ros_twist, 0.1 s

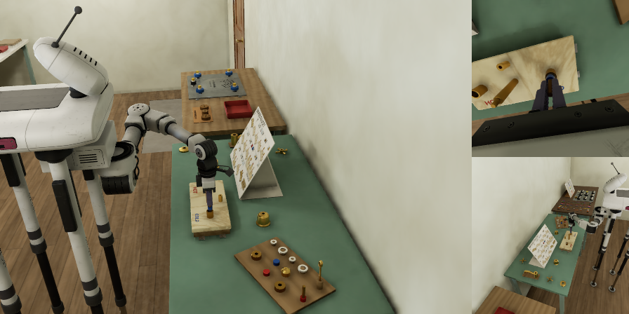R 544 90 117, 0 0 -100, -1 -100 0, 9. Base. Camera 508 -1268 1027, 9 88 -47, 99 -12 -3

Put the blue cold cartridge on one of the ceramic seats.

twist: {linear: {x: -0.007, y: -0.007, z: -0.022}, angular: {x: 0.00, y: 0.00, z: 0.00}}
gripper: {position: 0.000}
cmd_vel: {linear: {x: 0.000, y: 0.000}, angular: {z: 0.00}}
